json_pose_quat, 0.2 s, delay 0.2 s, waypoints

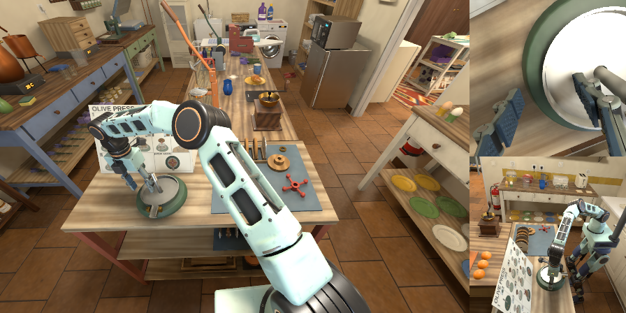R 480 450 60, -1 -3 -100, -24 -97 3, 66. Base. Camera 2 128 657, 72 -6 -70, -9 -100 0
{"arm": {"position": [0.480, 0.450, 0.060], "rotation": [0.015, 0.993, -0.120, -0.004], "gripper": 0.066}, "base": [0.000, 0.000, 0.000]}

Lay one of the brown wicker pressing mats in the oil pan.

{"arm": {"position": [0.481, 0.450, 0.120], "rotation": [0.019, 0.993, -0.117, -0.005]}}
